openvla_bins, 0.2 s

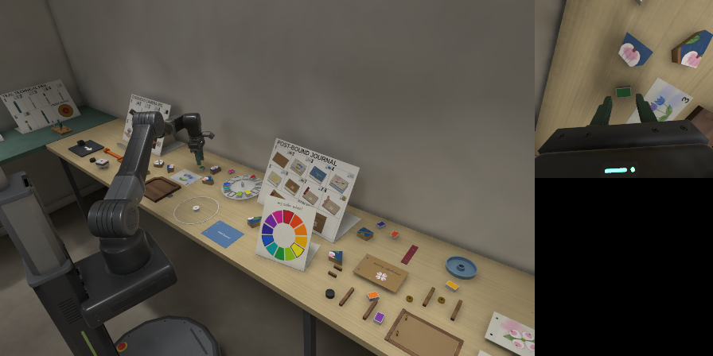R -353 -93 1858, 7 85 52, -12 53 -84, 43. Base. Camera 928, -7 -85 -53

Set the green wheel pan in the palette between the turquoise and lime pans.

129 140 136 128 127 126 99 128 128 128
